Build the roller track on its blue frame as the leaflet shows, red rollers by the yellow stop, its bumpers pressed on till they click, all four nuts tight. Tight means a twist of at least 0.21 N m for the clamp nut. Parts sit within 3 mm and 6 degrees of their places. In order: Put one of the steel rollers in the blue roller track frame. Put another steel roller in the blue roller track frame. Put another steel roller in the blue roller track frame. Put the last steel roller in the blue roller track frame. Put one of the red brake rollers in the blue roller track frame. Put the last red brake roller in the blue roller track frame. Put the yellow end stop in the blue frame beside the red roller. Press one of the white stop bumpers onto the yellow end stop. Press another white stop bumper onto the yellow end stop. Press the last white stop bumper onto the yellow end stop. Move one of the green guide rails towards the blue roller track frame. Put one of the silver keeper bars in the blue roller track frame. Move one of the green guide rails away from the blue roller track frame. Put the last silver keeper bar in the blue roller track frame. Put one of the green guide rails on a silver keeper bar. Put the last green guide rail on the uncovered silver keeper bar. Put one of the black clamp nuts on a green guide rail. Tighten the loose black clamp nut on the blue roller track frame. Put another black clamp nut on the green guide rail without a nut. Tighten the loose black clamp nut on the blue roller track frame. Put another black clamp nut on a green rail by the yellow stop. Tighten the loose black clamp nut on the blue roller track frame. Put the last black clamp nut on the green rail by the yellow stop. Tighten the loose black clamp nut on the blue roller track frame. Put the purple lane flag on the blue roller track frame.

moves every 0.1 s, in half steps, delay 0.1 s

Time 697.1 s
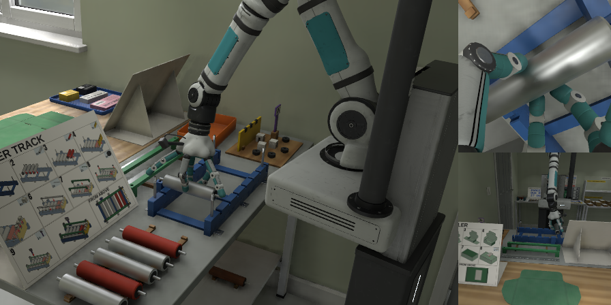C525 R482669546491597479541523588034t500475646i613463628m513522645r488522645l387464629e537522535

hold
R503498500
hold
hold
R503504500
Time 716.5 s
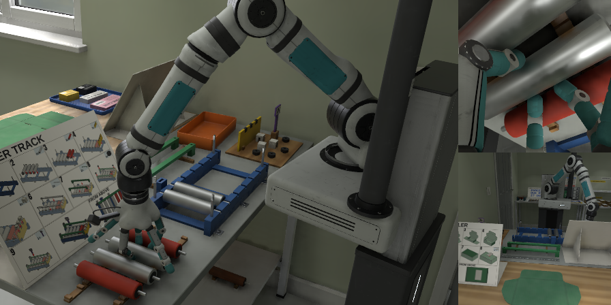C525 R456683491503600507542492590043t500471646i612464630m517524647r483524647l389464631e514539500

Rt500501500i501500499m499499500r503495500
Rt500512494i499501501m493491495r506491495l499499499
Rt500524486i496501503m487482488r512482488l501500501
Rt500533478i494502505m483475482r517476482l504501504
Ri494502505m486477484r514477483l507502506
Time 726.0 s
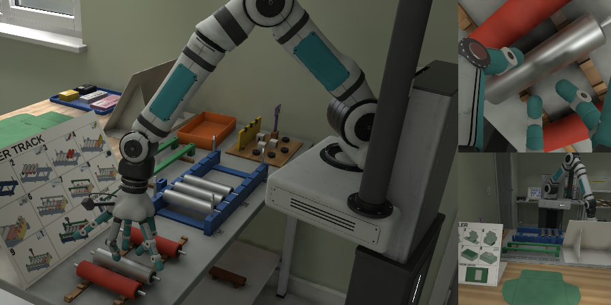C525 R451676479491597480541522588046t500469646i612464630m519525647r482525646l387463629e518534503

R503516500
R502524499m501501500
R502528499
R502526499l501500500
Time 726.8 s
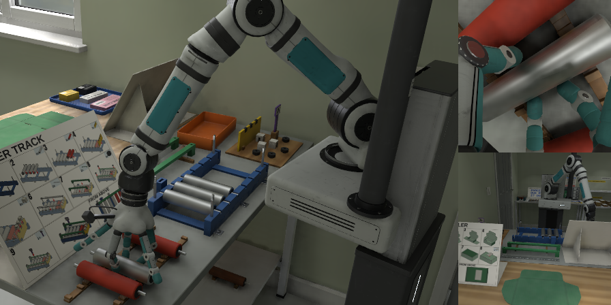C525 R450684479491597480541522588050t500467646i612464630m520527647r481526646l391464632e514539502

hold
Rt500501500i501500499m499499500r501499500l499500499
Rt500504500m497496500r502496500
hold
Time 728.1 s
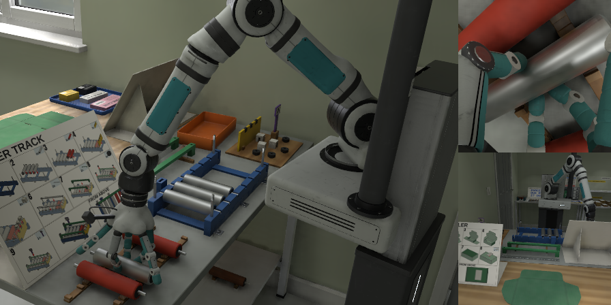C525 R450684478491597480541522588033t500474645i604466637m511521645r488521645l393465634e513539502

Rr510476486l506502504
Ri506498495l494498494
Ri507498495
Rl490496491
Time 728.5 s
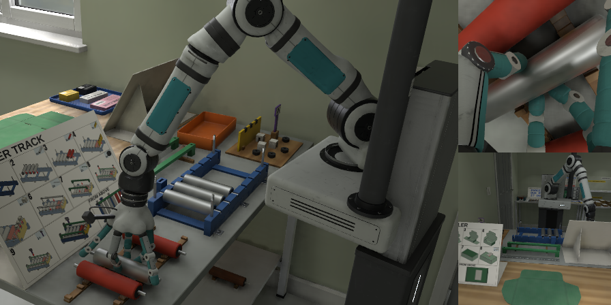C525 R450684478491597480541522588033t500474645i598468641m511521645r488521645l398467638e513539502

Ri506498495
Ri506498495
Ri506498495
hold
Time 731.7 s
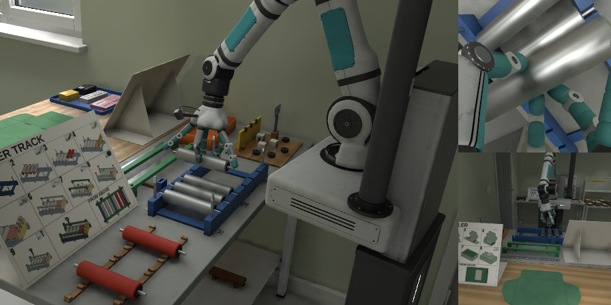C525 R489653562490597479541523588033t500474645i608465634m511521645r488521645l389464630e551516535

R545540592
R535556574
R526564553
R517554528
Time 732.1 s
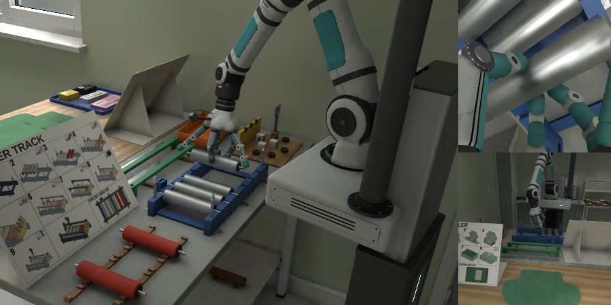C525 R498664582490597479541523588032t500474645i608465634m510521645r488521645l389464630e548521548

R507534512
R504516502
hold
hold
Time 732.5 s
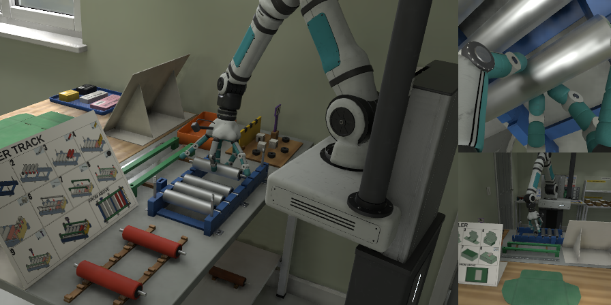C525 R500671584491597479541523588032t500474645i608465634m510521645r488521645l389464630e544526554

hold
hold
R502508499501498502500
R502518499
R503526498
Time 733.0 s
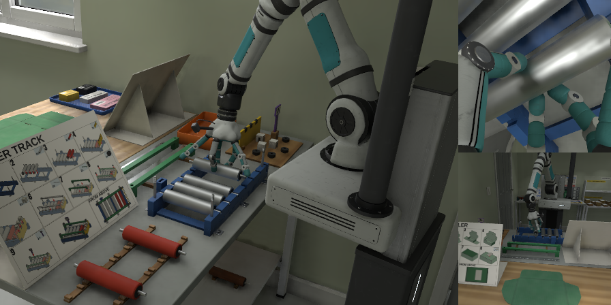C525 R500672584490597480541522589032t500474645i608465634m510521645r488521645l389464630e544526554

R503528500
R503526500
R503522500
R503512500
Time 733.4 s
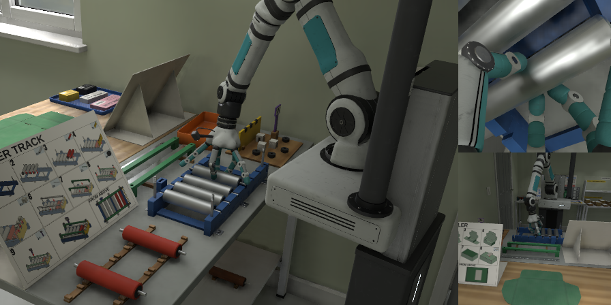C525 R500678584490597480540522589032t500474645i608465634m510521645r488521645l389464630e541530557

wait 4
R502500499t500516492i503499497m495488494r505488494
Rt500501500i501500500m500499500r500499500l500500499
Rt500499500m501500500r500501500l500499500
Rm501500500r499501500l499500500
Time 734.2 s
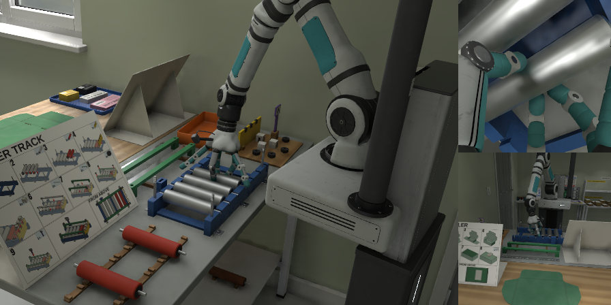C525 R500680584490597480540522589034t500473646i609465633m510521645r488521645l390464630e541531558

R502500499t500500499m501500500
R502498499m501501500r499500500
R502486499t500499500m502502500r498501500
R502470499t500498500r498501500
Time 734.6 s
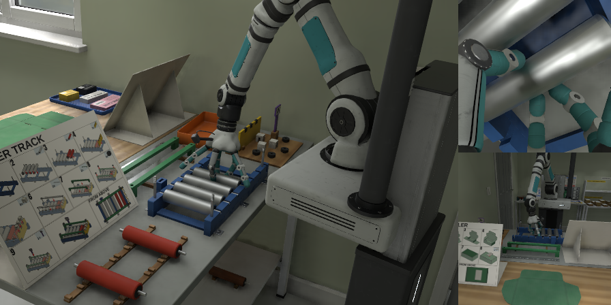C525 R500679584490597480540522589038t500471646i608465633m511523645r487523645l388464630e541531558

R502448499t500499500i500500501
R499432493t500499500i502499499m503502500r497502500
R482428461i503499498m504501501r497502501l499500499
R463436424502500499500t500499501i503499497m505501501r497502501
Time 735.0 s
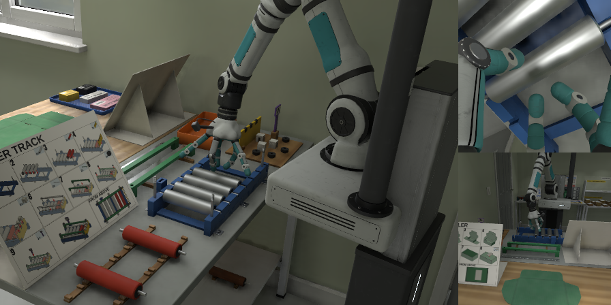C525 R499668583490598480541522589042t500470646i610465632m514525645r485524645l389464630e545525553

R450458397506500498500r498501501
R445480385508500497500i502499498
R444494381508500497500i503499497
R443498379508500497500
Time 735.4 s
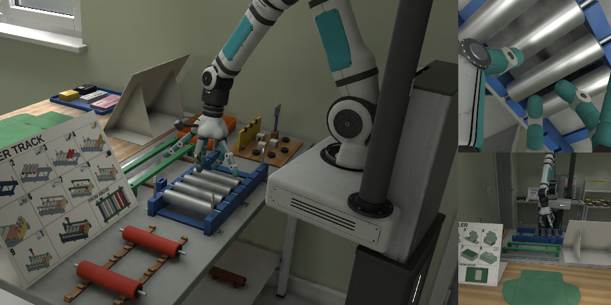C525 R490660564492598484541518590046t500469647i610464632m518525646r483525646l388464629e546518538

R443498379509500495500i502499498
R443500379511500494500i502499498
R444504381509500495500
R444508381509500495500i501500499
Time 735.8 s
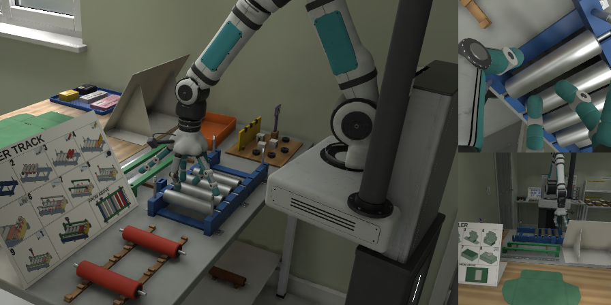C525 R476661535497600493542508591046t500469647i613463629m518525646r482525646l388464629e541518525

R446518382508502497500
R448532388506500498500
R458548411
R470558437500500500500
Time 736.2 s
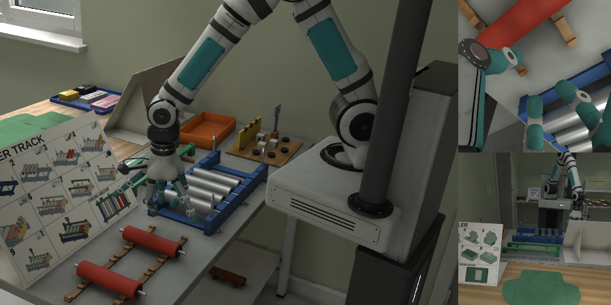C525 R466665513499600499542501591046t500469647i613464629m518525646r482525646l388464629e531523514

R484550467500502500500
R494536487
R500516497
hold
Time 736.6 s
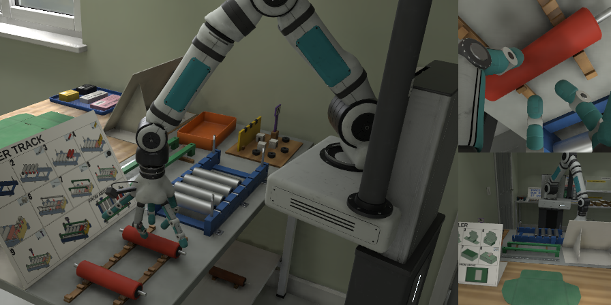C525 R462676504500600500542500591046t500469647i613463629m518525646r482525646l388464629e522530509

hold
hold
hold
R503508500t500498500m502502501r498502501
R503516500
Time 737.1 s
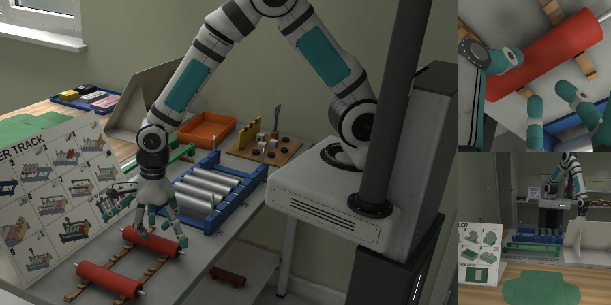C525 R462676504500600500542500591046t500469647i613463629m518525646r482525646l388464629e521530509

R503524500m501501500r498501500
R503528500
R503526500
R503520500
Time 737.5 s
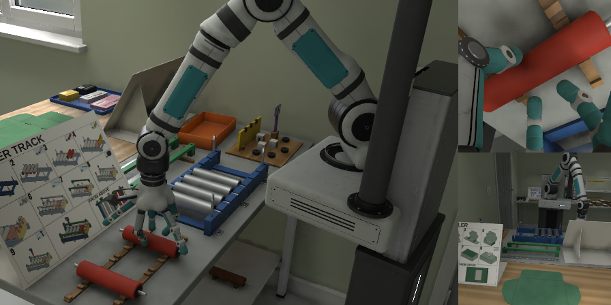C525 R462681504500600500542500591050t500467647i613463629m519526647r480526647l388464629e518533509

hold
R503502500
hold
hold
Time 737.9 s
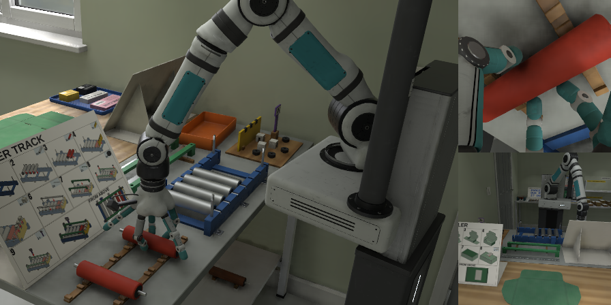C525 R462684504500600500542500591050t500467647i613463629m519526646r480526646l388464629e516535509

Rt500502500m499499500r501499500
Rt500506500m497496500r503497500
hold
Rt500506500m497496500r503496500
Rt500501500m497496500r503496500
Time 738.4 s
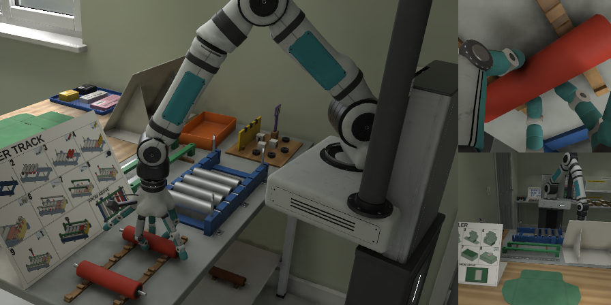C525 R462684504500600500542500591043t500471647i613463629m517524647r482524646l388464629e516535509

Rm500500499r503496500
Rt500513494i497501502m494491496r506492496l501500501
Rt500526486i495502505m488483490r511484490l503501503
Rt500533478i494502505m483476484r516477483l505502504
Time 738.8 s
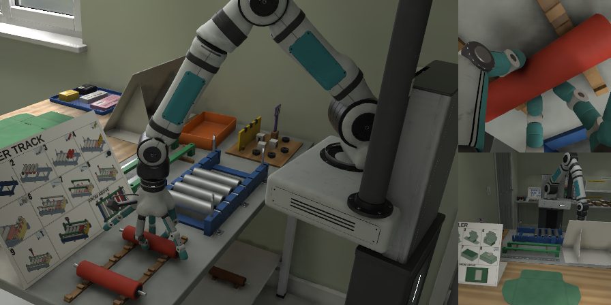C525 R462684504500600500542500591040t500471647i613464629m516523647r484523647l388464629e516535509

Rt500532479i494502505m485477484l506502505
Rt500531480i494502505m486476484l506502505
Ri494502505l506502505
Ri494502504r513476485l506502504
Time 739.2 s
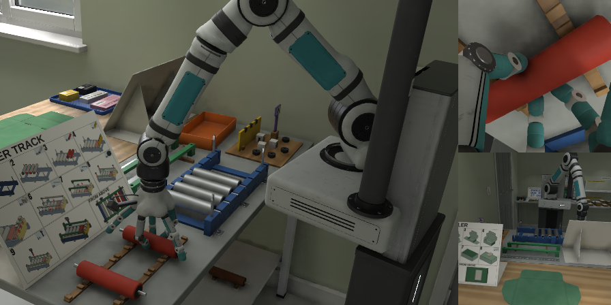C525 R462684503500600500542500591035t500475646i606466635m514522646r486522646l393465633e516535509

Ri506498494l494498494
Ri506498495l491497492
Ri508497493
Ri506498494
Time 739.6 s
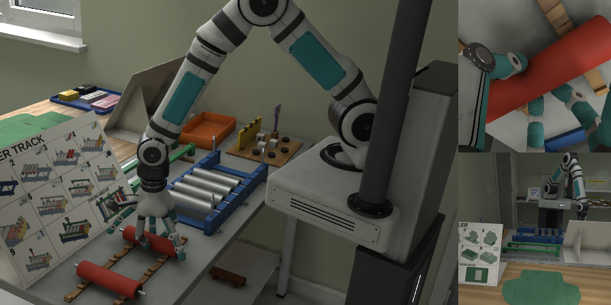C525 R462684504500600500542500591035t500475646i606466635m514522646r486522646l393465633e516535509

hold
Ri503499497
hold
hold
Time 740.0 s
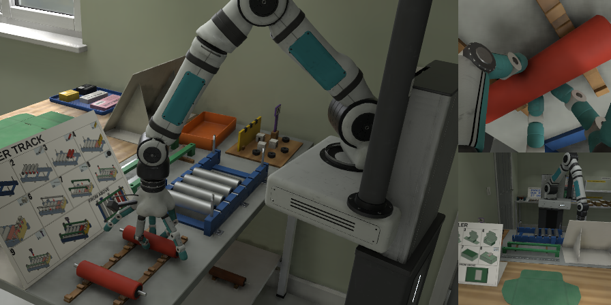C525 R462684504500600500542500591035t500475646i612464629m514522646r486522646l389464629e516535509

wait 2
R501484502
R501470502
R503456500
R503444500
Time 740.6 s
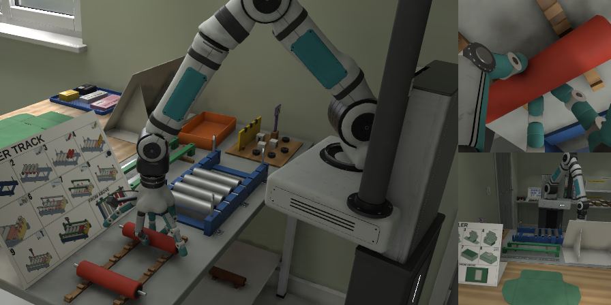C525 R462681504500600500542500591035t500475646i612464629m514522646r486522646l389464629e518533509

R503430500
R504418502
R511410517
R520410538
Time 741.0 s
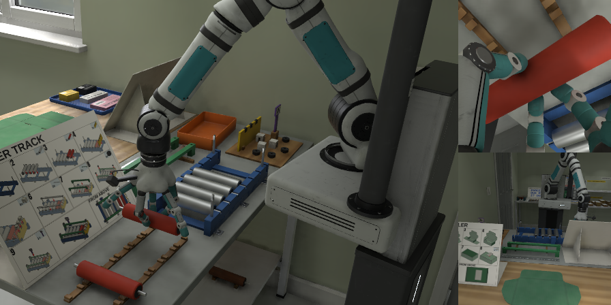C525 R462665504499600500542500591035t500475646i612464629m514522646r486522646l389464629e527526510

R532430564497500500500
R541454585496500501500
R548474597496500501500
R550484598497500502500
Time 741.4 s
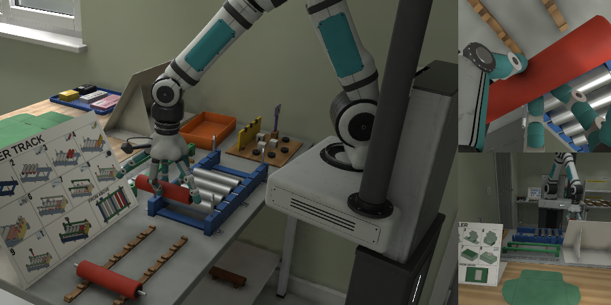C525 R469653519499600497542503591035t500475646i612464629m514522646r486522646l389464629e540518516

R550492598495500504500
R550496598494500502500
R551496600492500503500
R552498599492500503500
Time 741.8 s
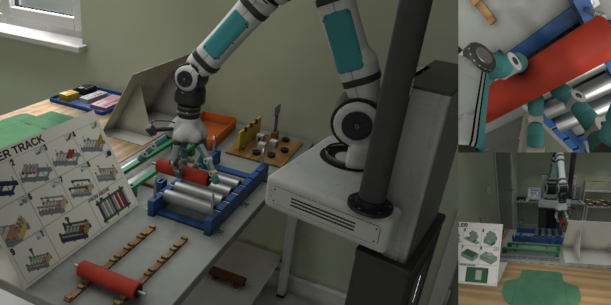C525 R478651538497600493542507590035t500475646i612464629m513522646r486522646l389464629e548515523

R551498600492500503500
R551500600492500503500
R551502600494500505500
R551506600495500504500
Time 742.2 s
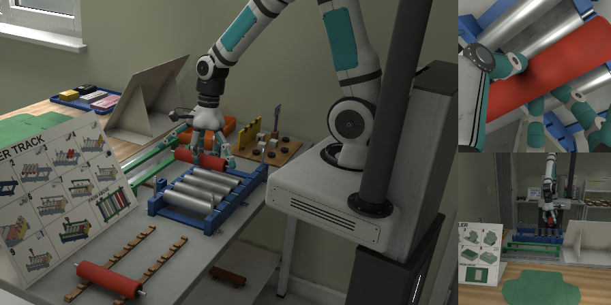C525 R488652559494599487542515590035t500475646i612464629m513522646r486522646l389464629e551515531

R550512598494500502500
R548518597496500501500
R549528594497500502500
R547540588498500501500
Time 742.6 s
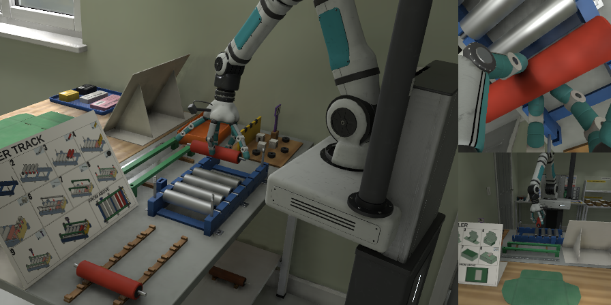C525 R499655583491598481541521589035t500475646i612464629m513522646r486522646l389464629e551518543

R537554570498500501500
R525562551
R514552527500500500500
R506534508
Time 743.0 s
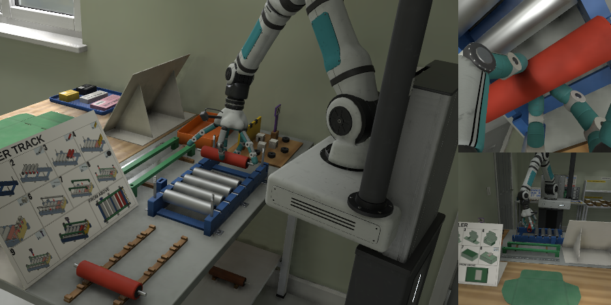C525 R505668597490597479541523588035t500475646i612464629m513522646r486522646l389464629e549526557

R503514500
R502502499
hold
hold
hold
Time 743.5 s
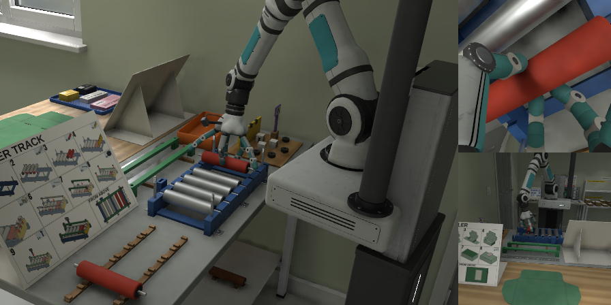C525 R506671597490597480541523588035t500475646i612464629m513522646r487522646l389464629e547528560

hold
hold
R500496497
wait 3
R503504500
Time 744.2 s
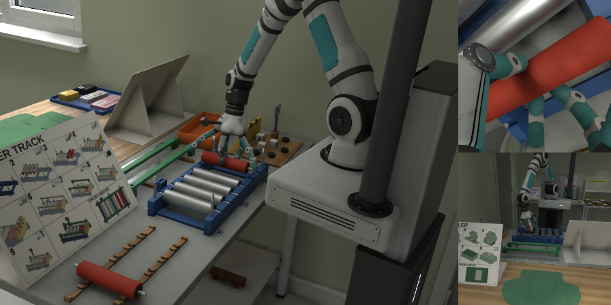C525 R505671597490597480541523588035t500475646i612464629m513522646r487522646l389464629e547528560

R503512498501498502500
R503518498
R503520498
R503522500
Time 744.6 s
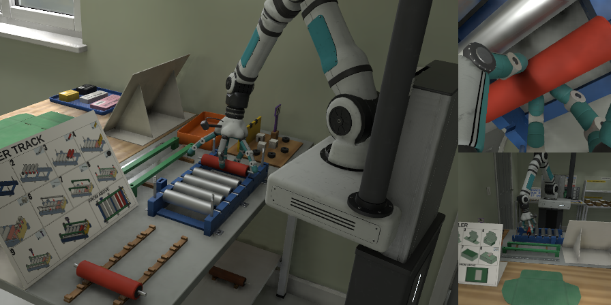C525 R506674597490597480540522589035t500475646i612464629m513522646r487522646l389464629e546529561

R503520500
R502518499
R502514499
R502506499
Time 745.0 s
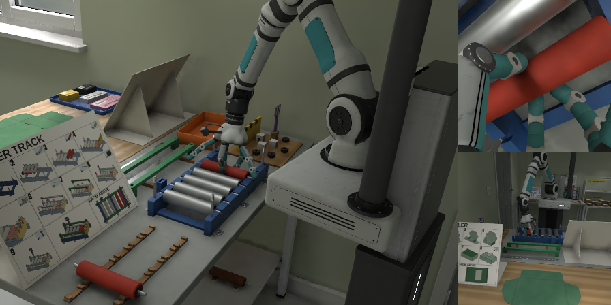C525 R506678597490597480540522589035t500475646i612464629m513522646r487522646l389464629e545532564

hold
hold
R502498499t500516492m493487494r507487494
Rt500499500m500499500r500499500
Rm501500500r500501500
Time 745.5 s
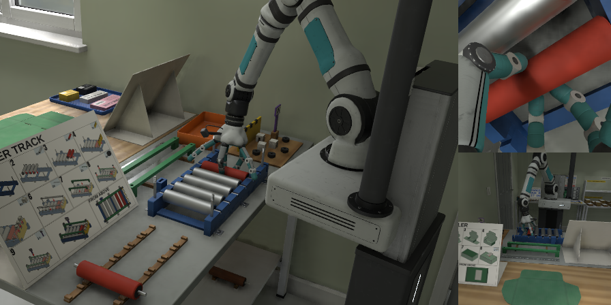C525 R506680597490597480540522589035t500475646i612464629m513522646r486522646l389464629e544533564

R502500499m501500500
Rt500500499m500500499r500500499
R502498499m501500499r499500499
R502486499t500498500m502502500r498502500
R502470499t500498500m502502500r498502500
R502448499
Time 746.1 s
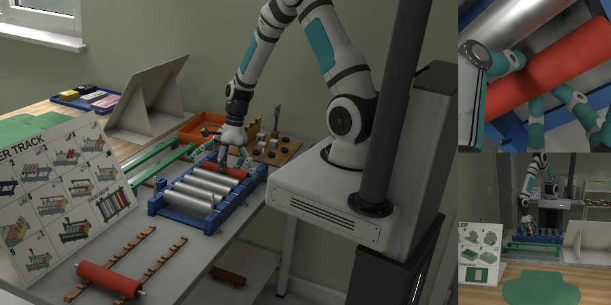C525 R506679597490597480540522589040t500472646i612464629m514524646r486524646l389464629e544532564

R498434491501496502500m502501500r498500500
R480438455502484503500t500499501l499500500
R460456417504472505500t500499501i500500501m502500501r498500501
R447478391505462506500i501500500m502500501l499500500
